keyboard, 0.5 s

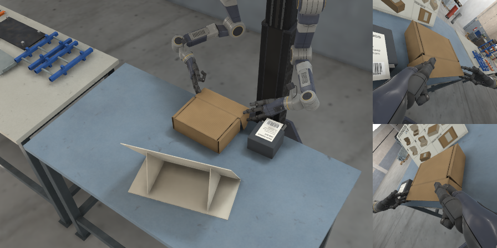R 23 1333 1518, 92 25 -30, -37 34 -86, 0, tips 56 103 74, 27 143 97, 6 36 72, -17 145 97, -39 121 88. L 227 1333 1356, -50 25 83, 76 -33 56, 0, tips 57 -103 74, 27 -141 101, 6 -36 73, -18 -145 97, -40 -123 86. Base. Camera 2284, -5 74 67, 100 7 0

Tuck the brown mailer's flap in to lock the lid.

R> d4 f5 s3 L> a1 f5 w1
